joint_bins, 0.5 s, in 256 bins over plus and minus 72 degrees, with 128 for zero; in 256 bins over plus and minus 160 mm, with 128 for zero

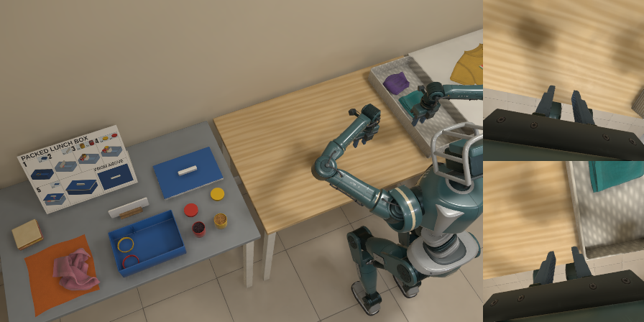R joints 120 40 -103 108 -67 90 -115, 411 -147 993, 0 0 -100, 1 -100 0, 32. L joints 106 42 -86 108 -73 100 -111, 411 154 993, 0 0 -100, 1 -100 0, 33. Torso joints 299. Base. Camera -412 1028 2601, 49 -19 -85, -38 -93 -1

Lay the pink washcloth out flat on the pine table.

128 128 128 128 128 128 128 74 128 128 128 128 128 128 128 77 128 124 147 128
